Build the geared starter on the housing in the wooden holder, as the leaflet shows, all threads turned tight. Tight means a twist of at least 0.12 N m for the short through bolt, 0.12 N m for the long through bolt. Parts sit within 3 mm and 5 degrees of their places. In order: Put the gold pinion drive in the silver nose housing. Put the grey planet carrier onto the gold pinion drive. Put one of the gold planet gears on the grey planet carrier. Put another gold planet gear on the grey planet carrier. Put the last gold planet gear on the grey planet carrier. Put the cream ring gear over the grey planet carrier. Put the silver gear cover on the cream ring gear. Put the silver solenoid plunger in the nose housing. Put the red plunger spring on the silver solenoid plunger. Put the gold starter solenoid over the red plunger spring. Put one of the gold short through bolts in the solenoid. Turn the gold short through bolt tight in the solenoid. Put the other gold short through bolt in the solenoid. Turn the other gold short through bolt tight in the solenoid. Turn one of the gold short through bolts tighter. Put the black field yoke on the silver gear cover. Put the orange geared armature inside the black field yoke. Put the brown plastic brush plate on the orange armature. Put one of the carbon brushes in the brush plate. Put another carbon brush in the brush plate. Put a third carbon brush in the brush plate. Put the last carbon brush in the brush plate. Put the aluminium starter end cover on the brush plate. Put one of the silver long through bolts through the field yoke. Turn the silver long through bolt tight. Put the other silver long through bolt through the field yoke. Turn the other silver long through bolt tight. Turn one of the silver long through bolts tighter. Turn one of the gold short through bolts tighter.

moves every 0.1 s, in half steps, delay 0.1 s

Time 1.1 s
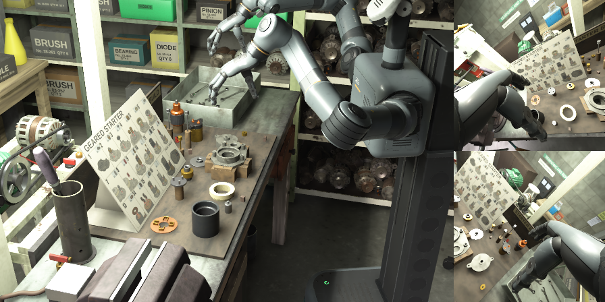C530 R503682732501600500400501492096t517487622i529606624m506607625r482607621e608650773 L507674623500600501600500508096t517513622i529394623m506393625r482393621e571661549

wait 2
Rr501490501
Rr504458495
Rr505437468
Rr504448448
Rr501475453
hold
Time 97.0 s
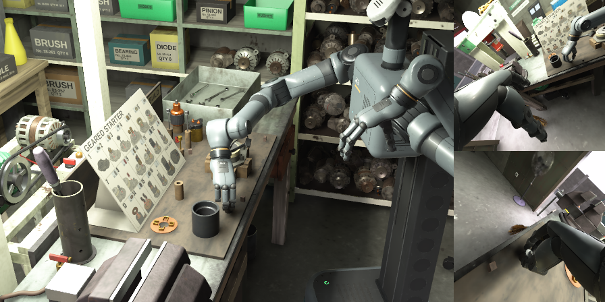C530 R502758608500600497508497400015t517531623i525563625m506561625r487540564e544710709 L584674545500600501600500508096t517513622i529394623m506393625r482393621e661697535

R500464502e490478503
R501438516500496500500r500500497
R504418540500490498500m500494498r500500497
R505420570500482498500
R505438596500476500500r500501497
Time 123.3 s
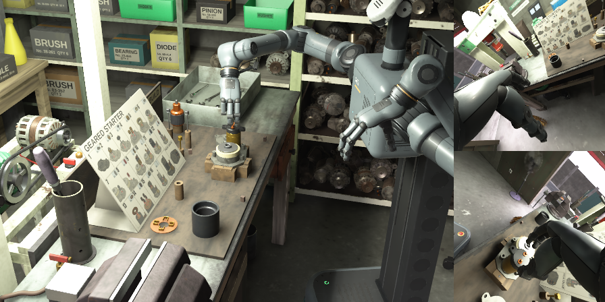C530 R507724685500600498496498400053t517512624i527581625m506581625r487541566e571683769 L584674545500600500600500508096t517513622i529394623m506393625r482393621e661697535

R438486506500496500500t500512500i499488500m500487500e461508472
R419504510498494500500t500511500i499488500m500487500e448518457
R409512511498492500500t500510500i499495500m500494500e443518449
R407512511498492500500t500503500i500495500m500495500
R409512511500492500500t500504500
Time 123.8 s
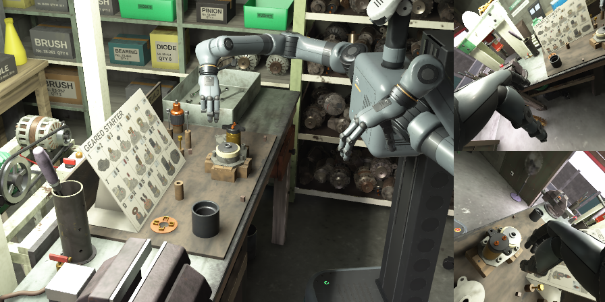C530 R488723687500600497501497400026t517526624i525568625m506567625r487541566e561685760 L584674546500600500600500508096t517513622i529394623m506393625r482393621e661697535

R409510511500494502500t500502499m500497499
R411512510500494502500t501508498i500495499m500495498r500500498
R415512510498494502500t500501500i500499500m500500499r500500501
R434522508500496500500r500500501
R458530506500498500500m500503501
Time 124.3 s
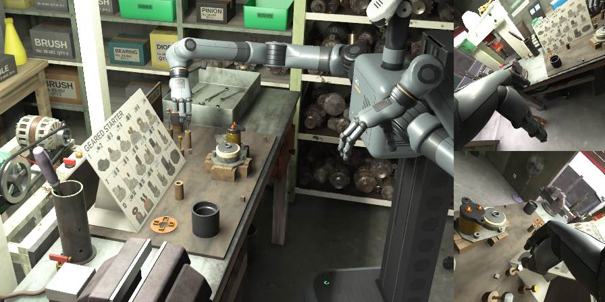C530 R464726690501600496508495400017t517531623i525563625m506563624r487540566e545687738 L584674545500600500600500508096t517513622i529394623m506393625r482393621e661697535

R478524504500498502500
hold
hold
hold
hold
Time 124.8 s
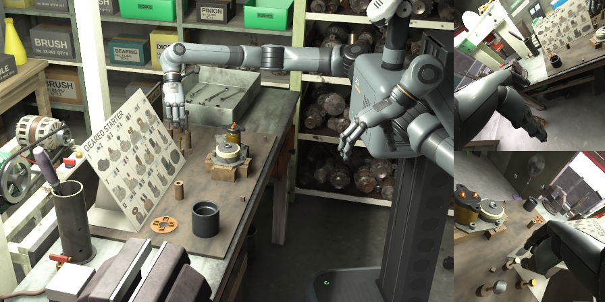C530 R460730690500600496509496401020t517529624i525564625m506565625r487541567e541686728 L584674545500600500600500508096t517513622i529394623m506393625r482393621e661697535

hold
R500514500502500500500
R502530502
R502536502
R500532502
R500528500e500502498
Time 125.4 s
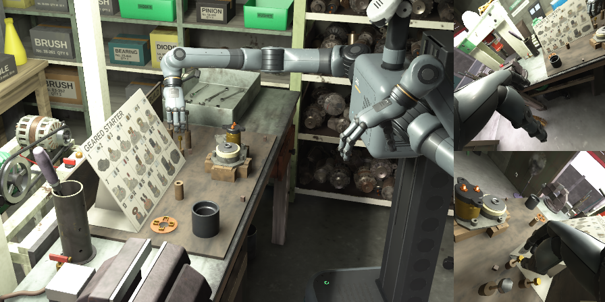C530 R461735691501600497509497400020t517529624i525564625m506565625r487541567e541688728 L584674545500600501600500508096t517513622i529394623m506393625r482393621e661697535

R500528500e502504498
R500524500e500508496
R500524500
R500512500
R500504500
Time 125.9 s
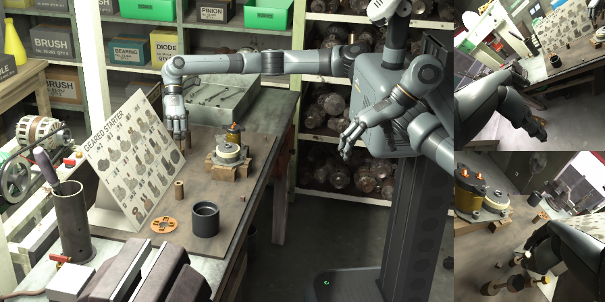C530 R461742690501600496509496400020t517529624i525564625m506565625r487541567e541690727 L584674545500600500600500508096t517513622i529394623m506393625r482393621e661697535

hold
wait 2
Rt500504500i500497500m500497500
Rt500506500i499495500m500495500
Ri499494500m500495500
Rt500505500i499494500m500495500
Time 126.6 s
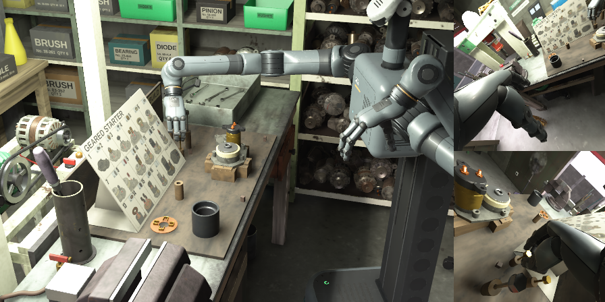C530 R461743690501600496509496400015t517532624i525562625m506563625r487541567e541690727 L584674545500600500600500508096t517513622i529394623m506393625r482393621e661697535

Rt500505500i499494500m500495500
Rt500501499i500498499m500499499
Rt501507497i500496498m500497498r500500499
Rt501513495i500494497m500495497r500500497
R500496500t502517494i499492497m500493497
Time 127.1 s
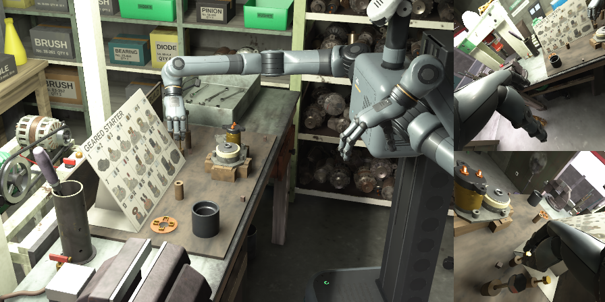C530 R461743690500600496509496400009t517534624i524558625m506559625r487541567e541690727 L584674545500600500600500508096t517513622i529394623m506393625r482393621e661697535

R500478500r500500497
R500454500t502515495r500500497
R502434500m500493497r500500497
R506424499r500500497
R524412498500494500500
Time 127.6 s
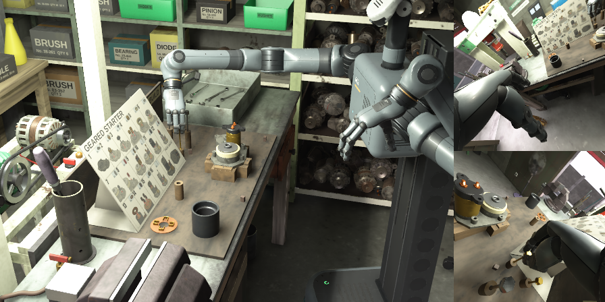C530 R461734690500600496509496400006t517536623i524557625m506559624r487541562e541687728 L584674545500600500600500508096t517513622i529394623m506393625r482393621e661697535

R546404494500488500500t502514495r500500497
R577418491500480500500e526482568
R599438487500472500500e535490573
R613454485500468498500r500501498e539496571
R617462483498468496500e536496563
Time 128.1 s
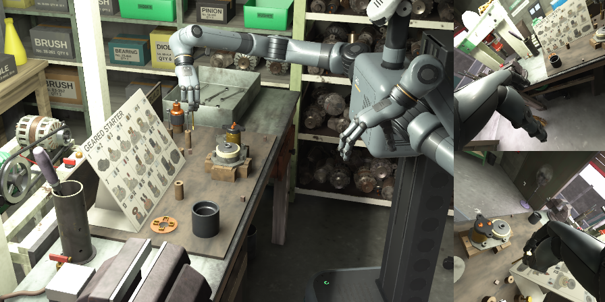C530 R476713688500600497523497403006t517536623i524557625m506559624r487541558e547682743 L584674545500600501600500508096t517513622i529394623m506393625r482393621e661697535

R617466483498468496500e535494553
R617466483500466498500r500502499e536490543
R611470484500468498500
R597478487500472496500
R562500492498482496500
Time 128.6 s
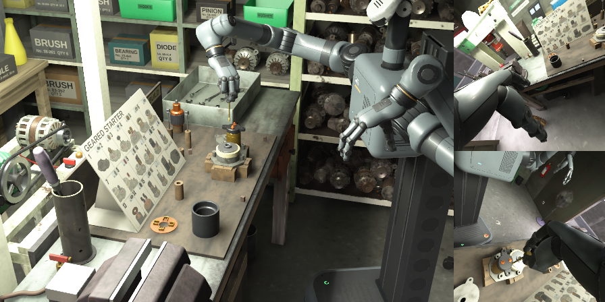C530 R509703684501600497552497415006t517536623i524557625m506559624r486543556e558680758 L584674545500600501600500508096t517513622i529394623m506393625r482393621e661697535

R528520495498492498500
R508522497
hold
hold
hold
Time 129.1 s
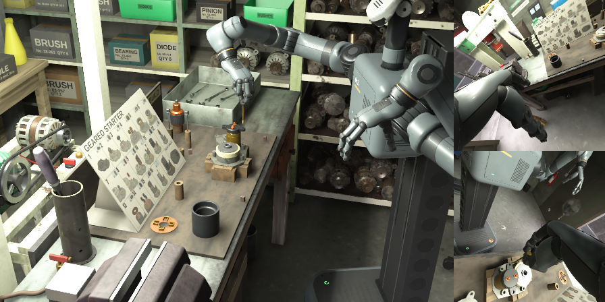C530 R515705683502600497557496418006t517536623i524557625m506559624r486543556e560681759 L584674545500600500600500508096t517513622i529394623m506393625r482393621e661697535

hold
hold
R500510500
R502518500
R504518500500498502500
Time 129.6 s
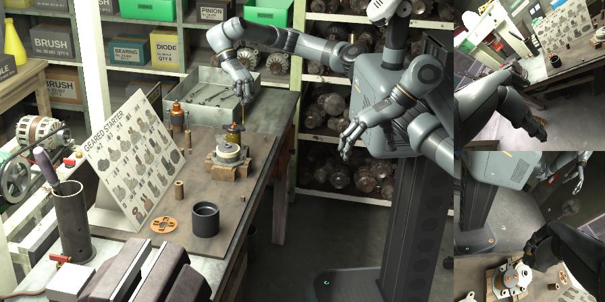C530 R515707683502600497557496418006t517536623i524557625m506559624r486543556e560681759 L584674545500600500600500508096t517513622i529394623m506393625r482393621e661697535

R502514502
R500510500
R500510500
R500510500
R500510500
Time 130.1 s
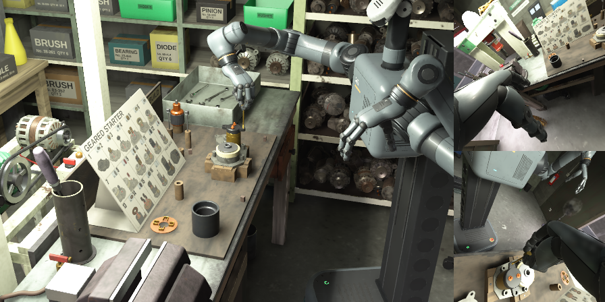C530 R515710683502600497558496418006t517536623i524557625m506559624r486543556e560683760 L584674545500600500600500508096t517513622i529394623m506393625r482393621e661697535

hold
hold
hold
R500518500
R500534500
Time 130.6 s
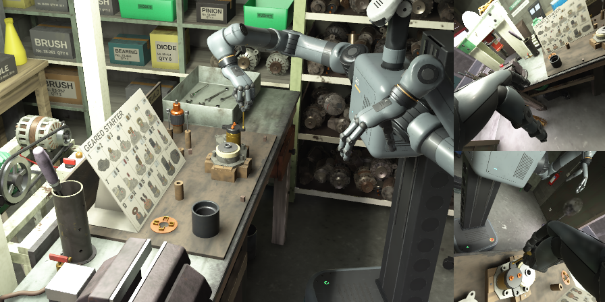C530 R515711683501600497558496418006t517536623i524557625m506559624r486543556e560683760 L584674545500600500600500508096t517513622i529394623m506393625r482393621e661697535

R500542502
R500538502
R502524500
hold
hold
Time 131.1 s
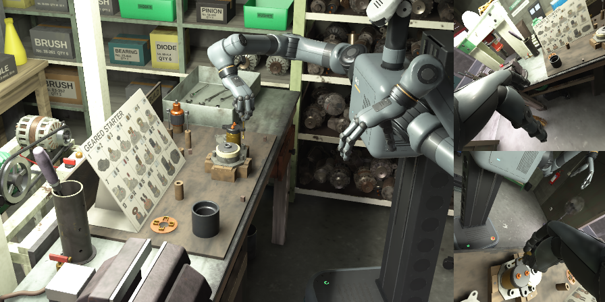C530 R516720683502600496558496418006t517536623i524557625m506559624r486543556e561687761 L584674545500600500600500508096t517513622i529394623m506393625r482393621e661697535

hold
hold
R498510500
R498520500e502500502
R500522500500500498500
R500516502
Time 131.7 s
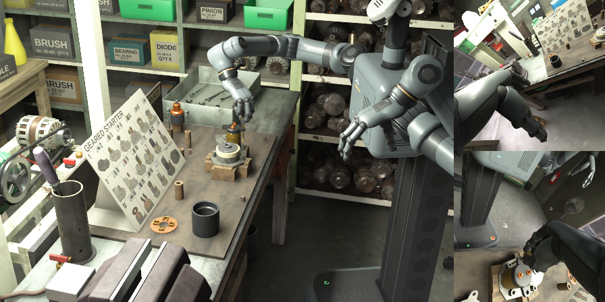C530 R515723683502600497558496418006t517536623i524557625m506559624r486543556e562687761 L584674545500600500600500508096t517513622i529394623m506393625r482393621e661697535

R500514502
R500512500
R500510500
R500508500
R500508500
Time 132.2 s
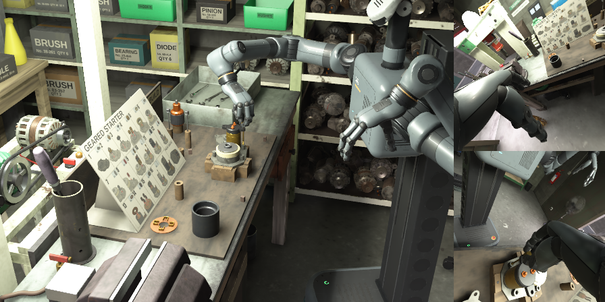C530 R515726683502600496558496418006t517536623i524557625m506559624r486543556e562688761 L584674545500600500600500508096t517513622i529394623m506393625r482393621e661697535

R500508500
hold
R500502498
Rt502511497m500494497
Rt502509498i500494498m500495498
Rt502511497i499493498
R500502500t502513496i499492497m500494497
R500502500500502500500t502514495
R500500500500512500500
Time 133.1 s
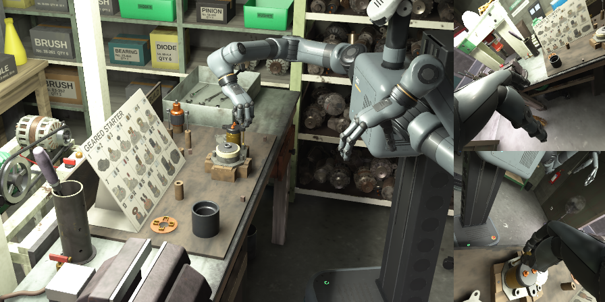C530 R516727683502600496557496418006t517536623i524557624m506558624r486543556e562689761 L584674545500600500600500508096t517513622i529394623m506393625r482393621e661697535

R500498502500528498500
R500498502500558498500
R502498500500584500500
R502498500500596502500e575450551
R502498500500598502500
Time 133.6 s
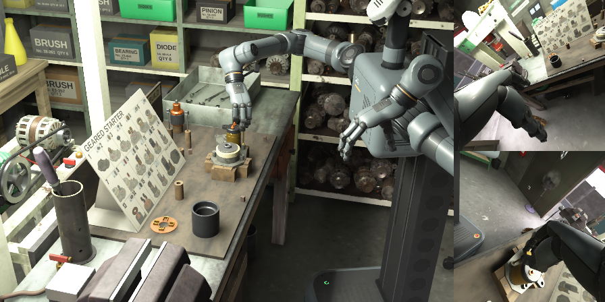C530 R516727683501600496503496400006t517536623i524557625m506558624r486543556e575683771 L584674546500600501600500508096t517513622i529394623m506393625r482393621e661697535

R502500500500594500500
R502500500498588500500
R502498498498572502500
R500498498498554502500
R500498498498534500500
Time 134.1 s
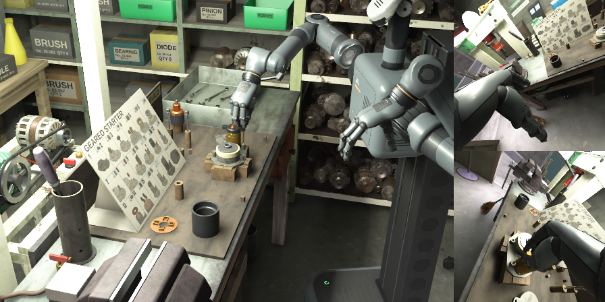C530 R516727682498600497440496420006t516536623i524557624m506559624r486543556e585674775 L584674545500600501600500508096t517513622i529394623m506393625r482393621e661697535

Rt503512496
hold
R500498500t503513496m500493497
Rt503512496i499493497m500494497
Rt501505499i500497499m500497499
Rt500499500i500501500m500501500
Rt500499500
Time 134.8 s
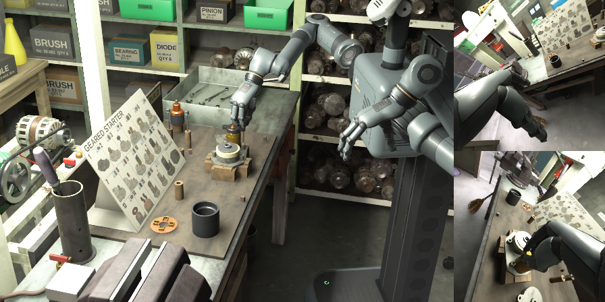C530 R516727682498600496432496427007t516535623i524558625m506559624r486543556e586674776 L584674545500600500600500508096t517513622i529394623m506393625r482393621e661697535

Rt500499500i500502500m500502500
Rt500498500i500502500m500502500
Rt500496500i500504500m500504500
hold
Ri500504500m500502500r500499503
Rr500499505
Rr500499505
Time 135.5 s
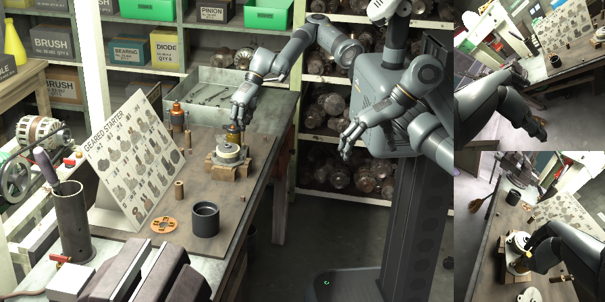C530 R516727682497600496432496427017t516530623i525563625m506564624r486543557e586674776 L584674545500600500600500508096t517513622i529394623m506393625r482393621e661697535

Rt501499500r500499505
Rr500499505
R500500500502492500500m500501500r500499504
R500500502502480500500r500499503
R498500502500458500500r500499502
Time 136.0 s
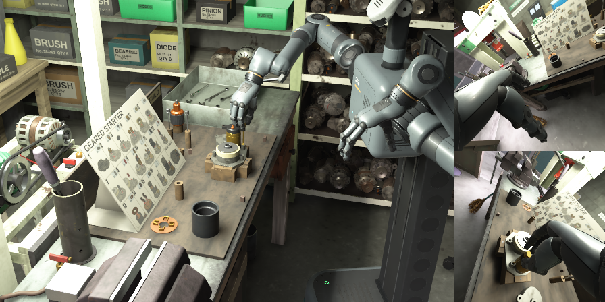C530 R516727682498600497435496424019t517529623i525564625m506564624r487541565e586674775 L584674545500600500600500508096t517513622i529394623m506393625r482393621e661697535

R498500502500434500500
R498500502500420500500
R498498500500412500500
R498498498500410500500
R498500500500412500500
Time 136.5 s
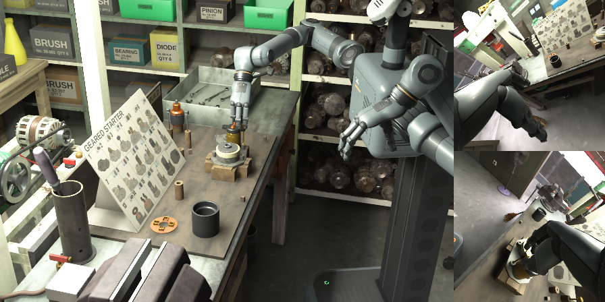C530 R516727683499600496487496401019t517529623i525564625m506565624r487540567e579679773 L584674545500600500600500508096t517513622i529394623m506393625r482393621e661697535

R498500500500410498500e427538449
R496500500502410498500
R496502500502424500500
R498502500502442500500
R500500500502464500500
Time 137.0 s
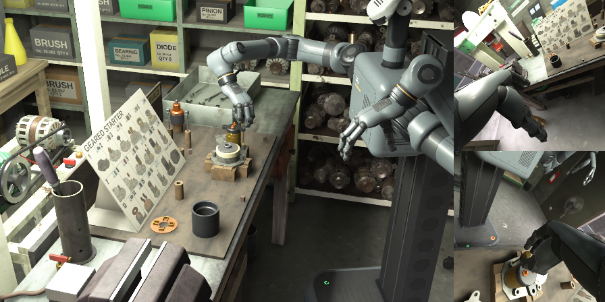C530 R515727683503600496561495421019t517529623i525564625m506565624r487540567e561689760 L584674545500600500600500508096t517513622i529394623m506393625r482393621e661697536

hold
hold
hold
hold
Rt500503500i500497500m500497500
R500500502t500504500i500495500m500495500
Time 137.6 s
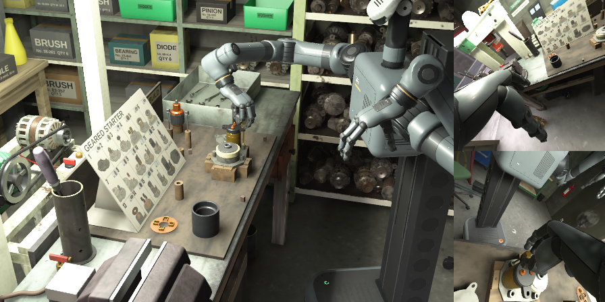C530 R515727683504600497573495432019t517529623i525564625m506565624r487540567e558690756 L584674545500600500600500508096t517513622i529394623m506393625r482393621e661697535

Rt500504500
R500500500500502500500t500504500i500495500m500495500
R500500500500512500500t500504500i500500499m500495500
R500500500500526500500i500501500m500495500e516490519
R502500500500552502500t500502499i500497499m500499499
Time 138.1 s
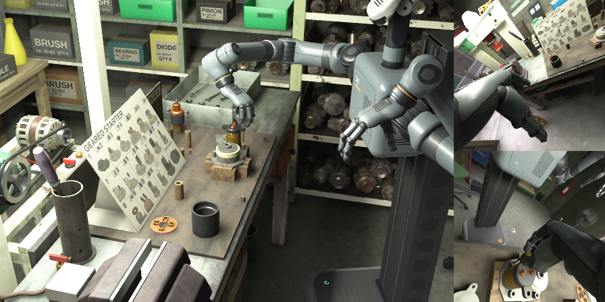C530 R515727683504600497570496429010t517534624i525560625m506559625r487540567e558690757 L584674545500600501600500508096t517513622i529394623m506393625r482393621e661697535

R502500502500574502500t500506498i499494499m500498498r500500498
R504500502498586500500t501511496i499492498m500496497r500500497
R504500500498588500500t502512496m500494497e569458552
R502500498498590500500m500493497r500500497
R502500498500590500500r500500497
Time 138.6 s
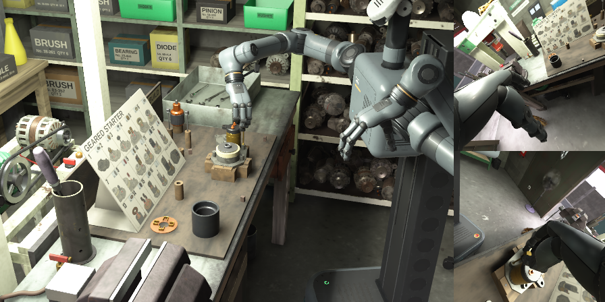C530 R516727683501600497513496401006t516536623i525558624m506559624r487540564e572683769 L584674546500600501600500508096t517513622i529394623m506393625r482393621e661697535

R502500500500586500500
R502500500500582502500i499494498m500495498r500500497
R502498498498568502500
R502498498498550500500
R500498498498528500500r500501498
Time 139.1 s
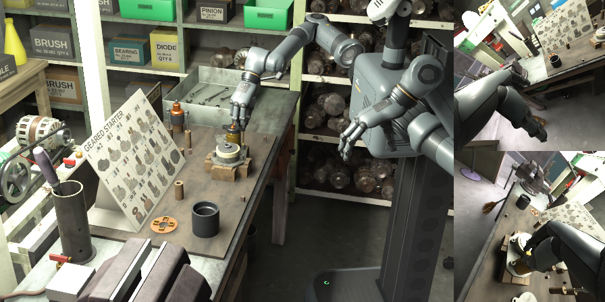C530 R516727683498600497438496421006t517536623i525558624m506558624r487540560e586674775 L584674545500600501600500508096t517513622i529394623m506393625r482393621e661697535

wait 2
R500498498500500500500r500501498
hold
Rt502509497i500495498m500496498r500501499
Rt501503499i500498499m500498499r500500501
Rt500499500i500501500m500501500r500499501
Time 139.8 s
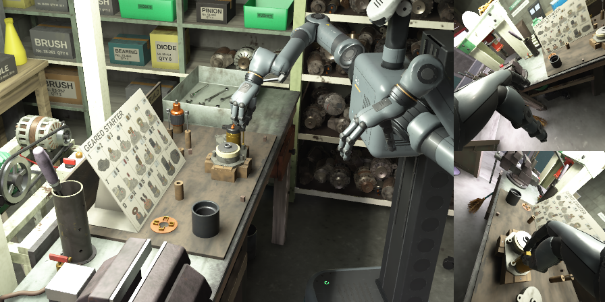C530 R516727682497600497432496427006t517535623i524558624m506557624r487542557e586674775 L584674546500600500600500508096t517513622i529394623m506393625r482393621e661697535

Rt500499500i500502500r500499501
R502498500t500499500i500502500m500502500
Rt500499500i500503500m500503500
Rt500497500i500504500m500504500
Ri500503500
Ri500502500m500503500r500500501
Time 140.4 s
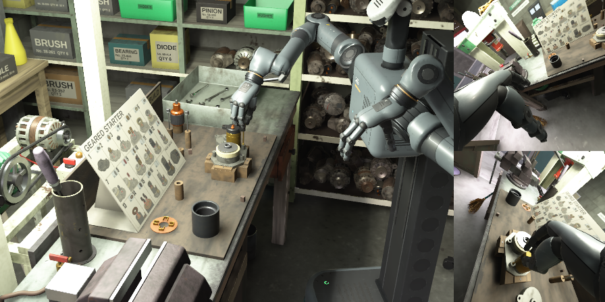C530 R516727682497600497432496427013t516533623i525562624m506561624r487541558e586674775 L584674545500600500600500508096t517513622i529394623m506393625r482393621e661697535

Ri500501500r500499505
Rt500499500i500501500r500499506
Rr500499506
Rt501498500r500500504
R500500500500490500500r500500503
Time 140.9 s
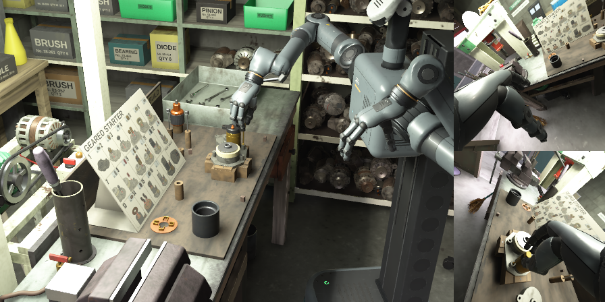C530 R516727682497600497432496427018t516530623i525564624m506564624r487540564e586674775 L584674545500600500600500508096t517513622i529394623m506393625r482393621e661697535

R500500502500476500500
R498502502502452500500
R498502502502430500500
R496500500500418500500
R496498500498412500500
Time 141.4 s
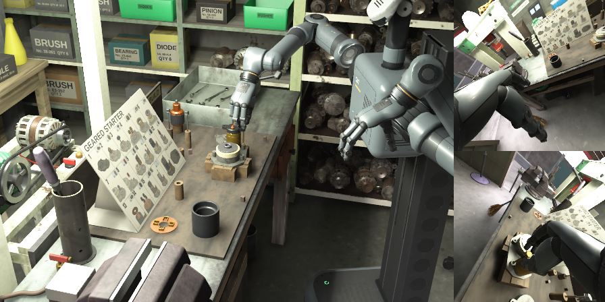C530 R516727683499600497459497409020t517529623i525564624m506564624r487540566e583675775 L584674545500600500600500508096t517513622i529394623m506393625r482393621e661697535

R498498500500410498500
R498498500500412498500
R498500500500412500500e427534447
R498500500502412500500
R498500500502426500500
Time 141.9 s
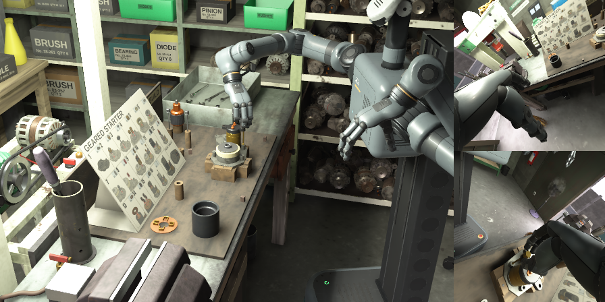C530 R515727683502600495538495408020t517529623i525564624m506564624r487540566e567685765 L584674545500600500600500508096t517513622i529394623m506393625r482393621e661697535

R498502502502446500500
R498502502502470500500
R500500502502488500500
hold
hold
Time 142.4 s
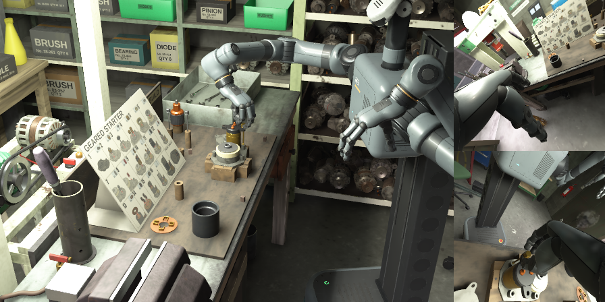C530 R515727683504600497573495432020t517529623i525564624m506564624r487540566e557689756 L584674545500600500600500508096t517513622i529394623m506393625r482393621e661697535

hold
Rt500503500i500497500m500496500
Ri500496500
Rt500503500m500495500
R500500500500502500500t500503500i500496500m500495500
R500500500500512500500i500498500m500495500
